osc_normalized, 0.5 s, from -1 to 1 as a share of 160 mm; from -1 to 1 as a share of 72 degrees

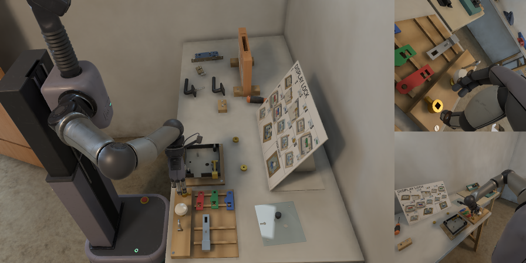R 382 -212 881, 0 1 -100, 4 -100 -1, 32, tips 13 17 104, 20 61 105, 5 62 105, -9 33 55. Base. Camera 525 -853 1778, -8 71 -70, 100 2 -9

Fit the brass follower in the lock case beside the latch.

[0.000, 0.000, 0.000, 0.000, 0.000, 0.000, 0.20, 0.000, -0.020, 0.000, 0.000, 0.015, 0.000, 0.000, -0.007, 0.004, 0.000, -0.001, 0.007, 0.000, 0.000, 0.000]
